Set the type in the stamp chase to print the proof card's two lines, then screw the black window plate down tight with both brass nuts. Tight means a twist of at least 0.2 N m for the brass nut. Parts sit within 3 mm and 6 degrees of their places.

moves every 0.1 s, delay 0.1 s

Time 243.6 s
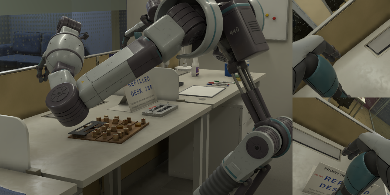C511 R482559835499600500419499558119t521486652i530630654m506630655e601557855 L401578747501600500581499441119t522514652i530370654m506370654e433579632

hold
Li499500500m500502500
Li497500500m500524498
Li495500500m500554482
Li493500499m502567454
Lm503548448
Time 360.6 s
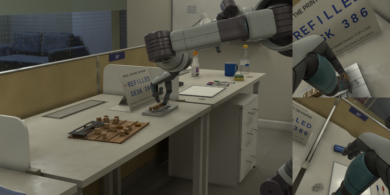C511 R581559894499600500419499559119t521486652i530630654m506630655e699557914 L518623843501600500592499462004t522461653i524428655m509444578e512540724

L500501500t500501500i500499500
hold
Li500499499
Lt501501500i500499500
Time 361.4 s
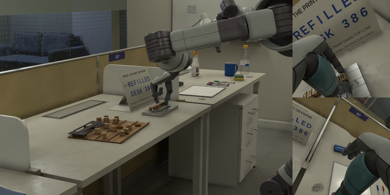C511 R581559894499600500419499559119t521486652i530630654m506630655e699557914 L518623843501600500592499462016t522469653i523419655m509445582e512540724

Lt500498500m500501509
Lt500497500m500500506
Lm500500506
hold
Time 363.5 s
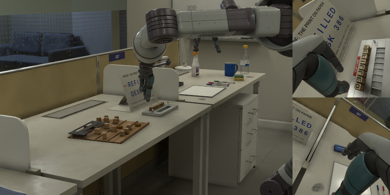C511 R581559894499600500419499559119t521486652i530630654m506630655e700557914 L498611818500600500515500401014t522466653i523418655m509446592e513517686

L485501482500523499500e503516490
L485502482500523500500e504527490
L483502480500526500500e505535492
L480501477500530499500e503530500
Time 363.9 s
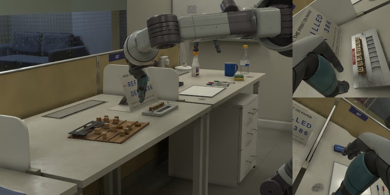C511 R581559894499600500419499559119t521486652i530630654m506630655e699557914 L492612811500600500481500402014t522466653i523418655m509446592e515526682

L479502474499534499500
L478501473499537499500
L477500472499539500500
L476501471499539499500e494505528
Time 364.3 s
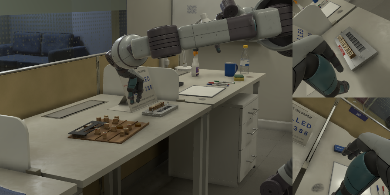C511 R581559894499600500419499559119t521486652i530630654m506630655e699557914 L483612799500600501436501423014t522466653i523418655m509446592e515533686

L476501471499539500500e493501532
L476501471498539500500e493499535
L477502472498539500500e494497535
L477503473497538500500e494494536
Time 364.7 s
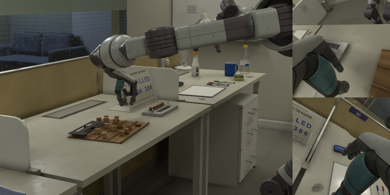C511 R581559894499600500419499559119t521486652i530630654m506630655e699557914 L473612788501600502405501467014t522466653i523418655m509446592e512533698

L478505474497534501500e495494531
L479508474497527501500e497498523
L482512478498518501500e499502515
L489514486498509501500e499504511
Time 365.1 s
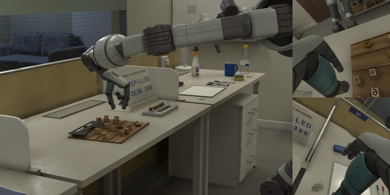C511 R581559894499600500419499559119t521486652i530630654m506630655e699557914 L465615777501600502400501505014t522466653i523418655m509446592e511532706

L495511494
L499506498498501501500
hold
hold
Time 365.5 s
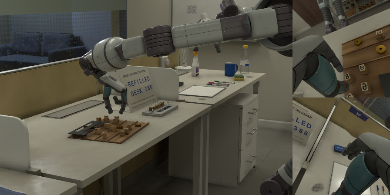C511 R581559894499600500419499559119t521486652i530630654m506630655e699557914 L464618776500600500400500509014t522466653i523418655m509446592e511533708

L499500500500500500500
hold
L500500500
hold
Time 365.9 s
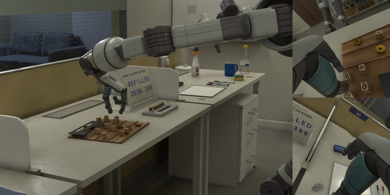C511 R581559894499600500419499559119t521486652i530630654m506630655e699557914 L464618776500600500400500509014t522466653i523418655m509446592e511533708

L502502498
L502505496
L502510496
L501512498
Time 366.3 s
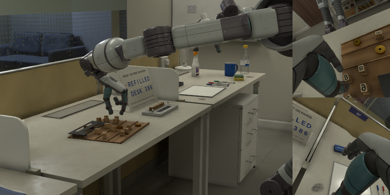C511 R581559894499600500419499559119t521486652i530630654m506630655e699557914 L464620775500600500400500509014t522466653i523418655m509446592e511534707

L500512500
L500509500
L500505500
hold
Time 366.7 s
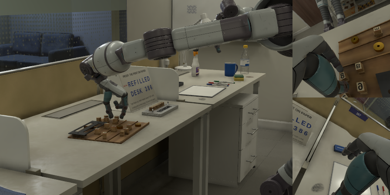C511 R581559894499600500419499559119t521486652i530630654m506630655e699557914 L465624775500600500400500509014t522466653i523418655m509446592e512536708

hold
Lt499498500i500503500
Lt500495500i501506500
Lt500495500i501507500
Lt500495500i501507500
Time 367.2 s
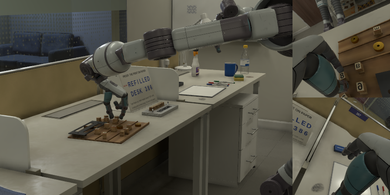C511 R581559894499600500419499559119t521486652i530630654m506630655e699557914 L465624775500600500400500509007t522462653i524423655m509446592e512536708

Lt500495500i501506500
Lt500498499i500503499
Lt501493498i501507497m500500499
Lt501488496i502512495m500501496
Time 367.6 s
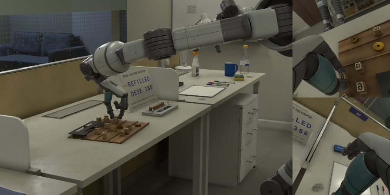C511 R581559894499600500419499559119t521486652i530630654m506630655e699557914 L465624775500600500400500509004t522460653i524426655m509446592e512536708

Lt501486496i502514496
Lm500500496
Lm500500496
Lm500500496
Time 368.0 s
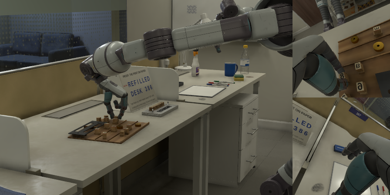C511 R581559894499600500419499559119t521486652i530630654m506630655e699557914 L465624775500600500400500509003t521459653i524427655m509446587e512536708

Li502513495m500500496
hold
L500499500m500500496
L500495500
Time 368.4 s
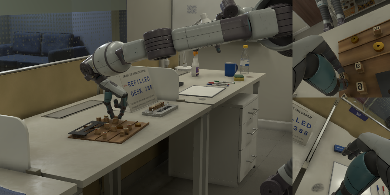C511 R581559894499600500419499559119t521486652i530630654m506630655e699557914 L465624775500600500400500509003t521460653i524427655m509446583e512536708

L500489500
L502480501t502486496i502513496m500499498
L504475503500497500500e498486492
L510477508499489500500
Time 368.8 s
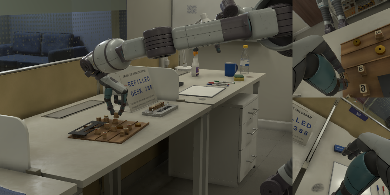C511 R580559894499600500419499559119t521486652i530630654m506630655e699557914 L465617775500600500400500507003t521459653i524426655m509445580e511533705

L516484513498480499500
L520490515498472499500
L520493516498466500500e504498470
L521495516499464500500e505497467
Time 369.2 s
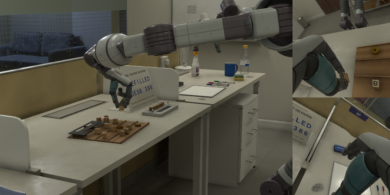C511 R581559894499600500419499559119t521486652i530630654m506630655e699557914 L472612781500600496404499472003t521459653i524426655m509445579e512531697

L522496517499463500500e507496465
L522497517499463501500e508496465
L522498518499463501500e508493466
L522498518499463502500
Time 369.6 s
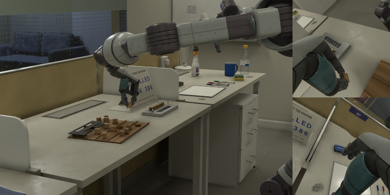C511 R581559894499600500419499559119t521486652i530630654m506630655e700557914 L481610788501600492430495429003t521459653i524426655m509445579e515528684

L522499517499463502500
L522497517499463503500
L522498517499464503500e506487480
L521499516499466503500e504485486
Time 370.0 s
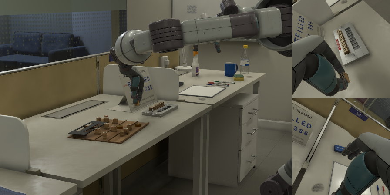C511 R581559894499600500419499559119t521486652i530630654m506630655e699557914 L490610794502599488475489404003t521459653i524426655m509445579e517524675

L519499515499469503500
L518499514499471503500
L518499514499472504500e500499500
L518499514498472504500e499510505
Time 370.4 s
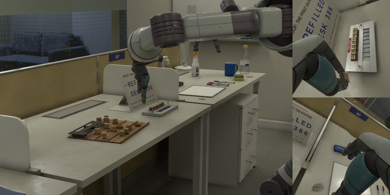C511 R581559894499600500419499559119t521486652i530630654m506630655e699557914 L498609800503599486516486402003t521459653i524426655m509445579e517521674

L519500515498470504500e499524508
L519500517497467505500e498532514
L520501518497465506500e494525525
L522500519497464507500
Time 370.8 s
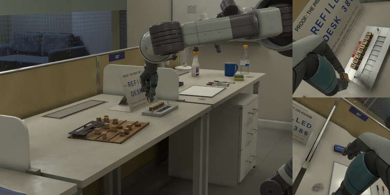C511 R581559894499600500419499559119t521486652i530630654m506630655e699557914 L505609806505599484558484420003t521459653i524426655m509445579e516530680

L522502518496466507500
L521503517496468506500
L519508515497474505500
L517514514497481504500e496513540
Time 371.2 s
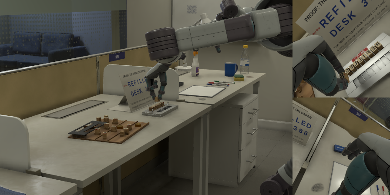C511 R581559894499600500419499559119t521486652i530630654m506630655e699557915 L514610813505598482587487453003t521459653i524426655m509445579e513536696

L512516510497489503500
L506515505
L502511501
hold
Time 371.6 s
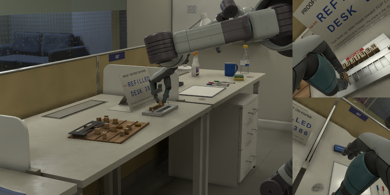C511 R581559894499600500419499559119t521486652i530630654m506630655e699557914 L517616815504598480592488462003t521459653i524426655m509445579e513540704

hold
hold
hold
L500501500500499501500
L499503499500497503500
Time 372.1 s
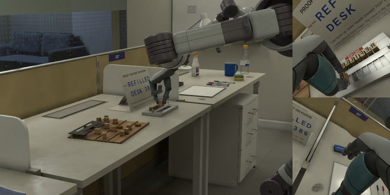C511 R581559894499600500419499559119t521486652i530630654m506630655e699557914 L517616815504598480592489463003t521459653i524426655m509445579e513540704

L499504499500497503500
L499505499t503487496m500499499
L499506499
L500507499
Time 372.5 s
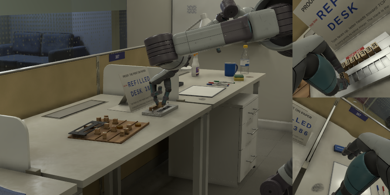C511 R581559894499600500419499559119t521486652i530630654m506630655e699557914 L516618815502598480593491465003t522459653i524426655m509444579e513542705

L500506499
L500506499
L500506499
L501506500
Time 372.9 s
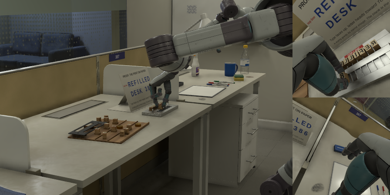C511 R581559894499600500419499559119t521486652i530630654m506630655e699557914 L516620815502598480593491465004t522459653i524426655m509444578e513543705

L500504501
L499502503
L499501502503500501500
L500502498508500502500e502501485
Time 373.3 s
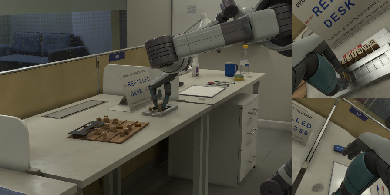C511 R581559894499600500419499559119t521486652i530630654m506630655e699557914 L516622816501598482593492465004t522459653i524427655m509444578e513544705

L500503495511500501500
L500503495512500500500
L499503496509499499500
L500502497506499499500
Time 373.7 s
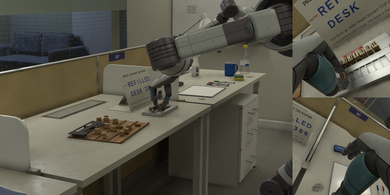C511 R581559894499600500419499559119t521486652i530630654m506630655e699557914 L516623814501600495594498465004t522459653i524427655m509444578e515545696

L500501499
hold
hold
hold
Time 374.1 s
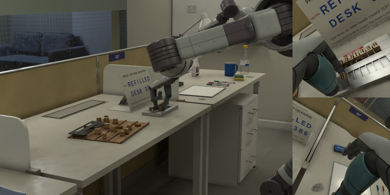C511 R581559894499600500419499559119t521486652i530630654m506630655e699557914 L516623814501600498594498465004t522459653i524427655m509444578e515545694

Lt501493498i501507498
Lt499500500i500501500
Lt500501500i500499500
hold
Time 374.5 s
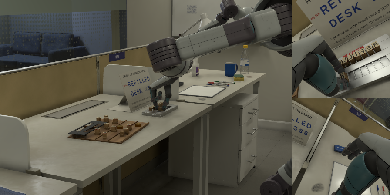C511 R581559894499600500419499559119t521486652i530630654m506630655e699557914 L516623814501600498594498465006t522461653i524425655m509444578e515545694

Lt501500500i500499500
Lt501501500i500499500
Lt500504500i499496500
Lt500505499i499496499
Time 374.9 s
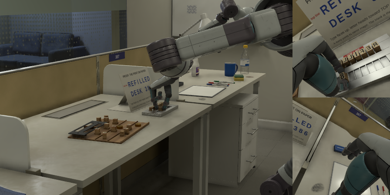C511 R581559894499600500419499559119t521486652i530630654m506630655e699557914 L516623814501600498594498465008t522463653i524424655m509444578e515545694

Lt500503500m500500502
Lt500499500i500497500
L500500500t500499500
Lt500499500i499497501
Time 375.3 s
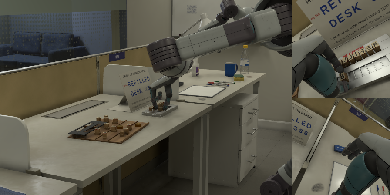C511 R581559894499600500419499559119t521486652i530630654m506630655e699557914 L516623814501600498594498465011t522464653i524421654m509444580e515545694

L500500500
hold
Li500498500
hold
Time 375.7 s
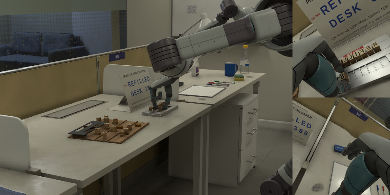C511 R581559894499600500419499559119t521486652i530630654m506630655e699557914 L517623814501600498594498465012t522465653i523421654m509444580e515545694

hold
L500495500
L499488500i499497501
L497479498500502500500i500499500m500501501e498487494
L493476496500504500500m500501506e498483488
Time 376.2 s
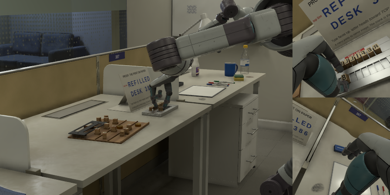C511 R580559894499600500419499559119t521486652i530630654m506630655e699557914 L516618814501600498593498464013t522465653i523418655m509444580e515543693

L483479491500512500500i500501500m500500505e501480475
L475487487500521499500m500501507e505481463
L469493483500530499500m499501506e509480454
L468497482501535499500t499500500e511480456
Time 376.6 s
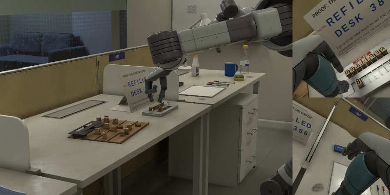C511 R581559894499600500419499559119t521486652i530630654m506630655e699557914 L508612809501600497581497441012t522465653i523419655m509446589e516535681

L469498483501535499500m500500503e510480463
L470499484501533499500m500500503e507478474
L473500486502530499500e504479484
L475500488502527499500e503486489
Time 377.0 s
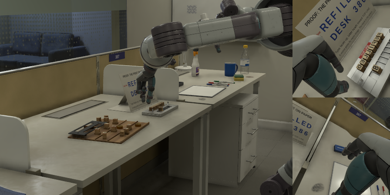C511 R581559894499600500419499559119t521486652i530630654m506630655e700557914 L496612803500600497546498411012t521465653i523419655m508446593e519527670

L477501488501525499500e501493496
L477500489501525499500
L477501489501525499500
L478500489501524499500
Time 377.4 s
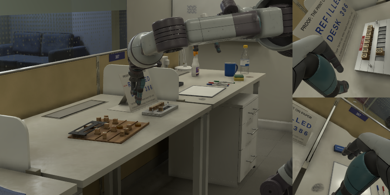C511 R581559894499600500419499559119t521486652i530630654m506630655e699557914 L487612798500600499512499401012t521465653i523419655m508446593e520525669

L477501489500525499500e498516509
L475501487500529500500e498523512
L472502485500532500500e495523521
L469502484500535500500e492516529
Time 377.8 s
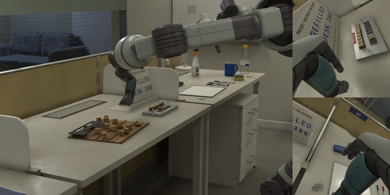C511 R581559894499600500419499559119t521486652i530630654m506630655e699557914 L477612793500600500473500404012t521465653i523419655m508446593e519532673

L468501484499537499500e488510541
L468502484499538500500
L468502484499538500500
L469504484498536500500
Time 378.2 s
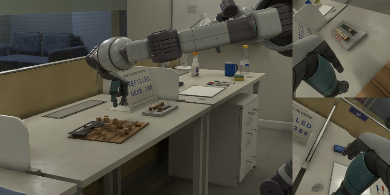C511 R581559894499600500419499559119t521486652i530630654m506630655e699557914 L464613786500600502428502430012t521465653i523419655m508446593e514537690

L470505485498533500500
L472509486497527501500e493497555
L476512488497520501500e496496548
L484512492497511501500e499498533
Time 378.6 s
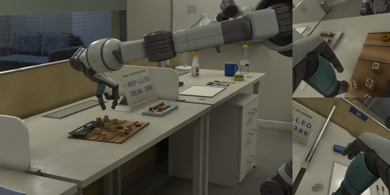C511 R580559894499600500419499559119t521486652i530630654m506630655e699557914 L452616781501600502407502462012t521465653i523419655m508446593e511537711

L493511495497505501500
L497507497
hold
hold
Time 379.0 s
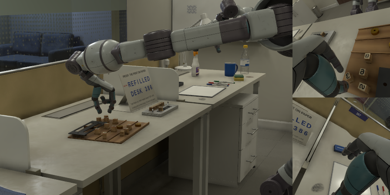C511 R581559894499600500419499559119t521486652i530630654m506630655e699557914 L450618779501600500406501467012t521465653i523419655m508446593e511538716

hold
L503502498
L505504496
L505509496500501501500
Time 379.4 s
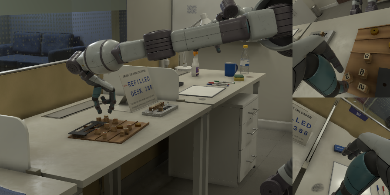C511 R581559894499600500419499559119t521486652i530630654m506630655e699557914 L451619779500600500406500467012t521465653i523419655m508446593e512538714

L501512498
L500512500
L500509501
hold
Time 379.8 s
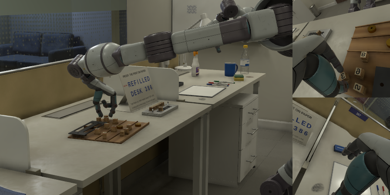C511 R581559894499600500419499559119t521486652i530630654m506630655e699557914 L452624778500600500405500467012t521465653i523419655m508446593e512540714

hold
hold
hold
hold
Lt500498500i500504500
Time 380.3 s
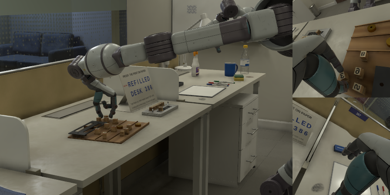C511 R581559894499600500419499559119t521486652i530630654m506630655e699557914 L452624778499600500405499467012t521465653i523419655m508446593e512540714

Lt500496500i501506500
Li501506500
Lt500497501i501506500
Lt500497500i501506500
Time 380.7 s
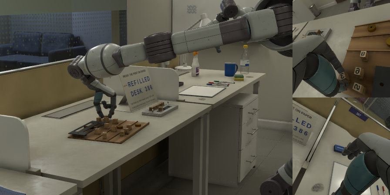C511 R581559894499600500419499559119t521486652i530630654m506630655e699557914 L452624778499600500405499467006t521461653i524425655m508446593e512540714

Lt500498499i500503499
Lt501493497i501507497m500500497
Lt502487496i502512495m500501496
Lt501487496i502513495
